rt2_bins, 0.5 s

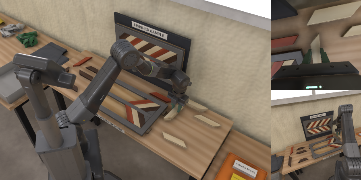R 183 -594 38, 0 0 -100, -81 -58 0, 30. Base. Camera -690 -170 1124, 70 -15 -70, -21 -98 -1

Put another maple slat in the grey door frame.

0 157 167 160 128 128 93 208 128 128 128
